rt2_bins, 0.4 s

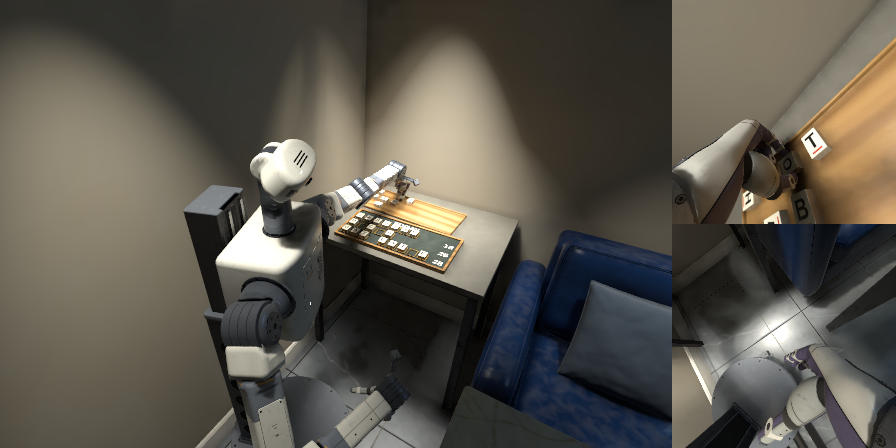R 285 -30 623, -74 26 -62, 68 25 -69, 96, tips 15 -12 123, 21 106 124, 4 106 125, -13 107 122, -28 104 102. L 275 953 785, -18 10 -98, -41 -91 -2, 13, tips 15 -27 125, 15 -67 126, 6 -43 74, -10 -40 66, -21 -39 59. Base. Camera 371 -681 1672, -21 81 -54, 97 24 -2

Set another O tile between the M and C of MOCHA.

0 128 128 128 128 128 128 0 128 128 128 128 128 128 128 128 128 128 128 128 128 128 128 131 124 148 129 128 123 255 128 120 126 129 135 126 128 128 124 128 128 124 128 128 125 128 128 128
